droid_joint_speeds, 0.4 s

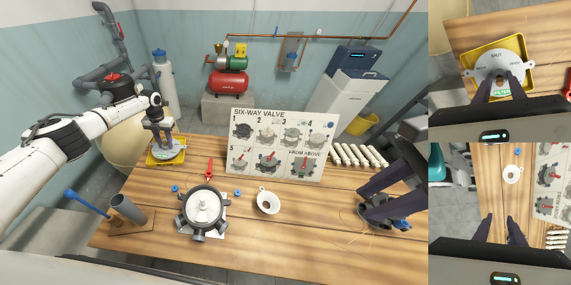R joints 117 75 -98 131 107 -99 -23, 319 -300 279, 0 0 -100, 98 -19 0, 42. L joints 73 31 -79 45 79 -83 16, 598 332 54, -4 0 -100, 4 -100 0, 41. Torso joints 398. Base. Head 9 46. Camera 149 12 588, 69 11 -72, 16 -99 0

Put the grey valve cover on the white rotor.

[0.00, 0.01, 0.00, 0.00, 0.00, 0.00, 0.00, 0.67, 0.08, 0.07, 0.03, 0.13, 0.00, -0.12, 0.06, 0.75, 0.000, 0.000, 0.000, 0.000, 0.00, 0.00]
